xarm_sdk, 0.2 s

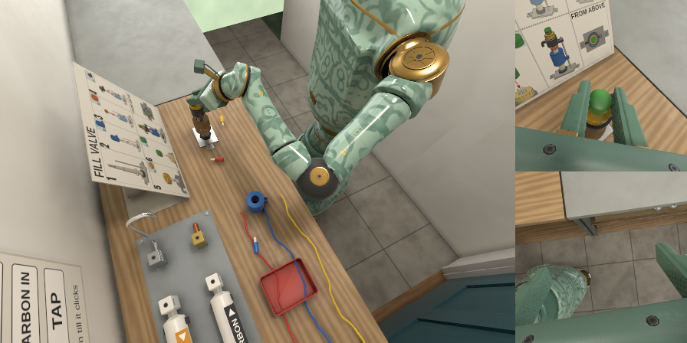R 305 -379 293, 42 10 -90, 30 -95 4, 110. L 561 27 197, 67 -48 -57, -59 -81 0, 23. Base. Camera 497 585 725, -11 -46 -88, -97 22 1
right.set_servo_cartesian([305.2, -378.7, 293.5, 177.7, -25.7, 18.3])
right.set_gripper_position(850)
left.set_servo_cartesian([561.0, 26.9, 197.5, -180.0, -55.5, -35.8])
left.set_gripper_position(176)
base.move(0.0, 0.0, 0.0)

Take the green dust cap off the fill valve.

right.set_servo_cartesian([305.0, -378.4, 293.6, 177.6, -25.7, 18.4])
left.set_servo_cartesian([558.7, 25.3, 210.0, -179.8, -55.5, -35.9])
left.set_gripper_position(100)
